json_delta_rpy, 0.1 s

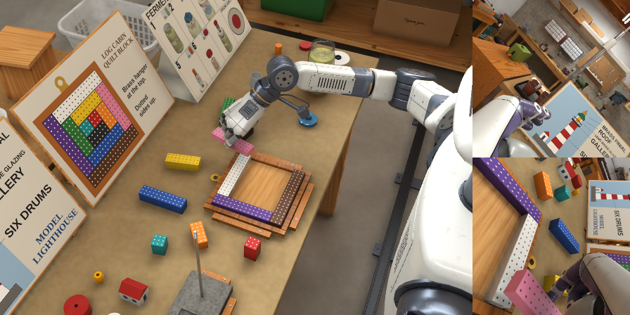R 581 -308 72, 41 -12 -91, 26 97 -1, 13, tips 15 27 124, 16 66 125, 7 44 65, -10 41 58, -22 41 53. L 454 421 256, 65 -76 -6, -76 -65 -3, 96, tips 15 12 123, 21 -106 124, 4 -106 125, -13 -107 122, -28 -104 102. Base. Camera 197 569 1043, 27 -62 -74, -92 -39 0

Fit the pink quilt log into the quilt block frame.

{"right": {"position": {"x": -24.6, "y": 3.6, "z": -0.8}, "rotation": {"roll": -0.1, "pitch": 0.0, "yaw": 2.8}, "grip": 0.00, "middle": {"middle_x": 0.0, "middle_y": 1.0, "middle_z": -0.8}, "little": {"little_x": -0.3, "little_y": 0.7, "little_z": -1.2}}}
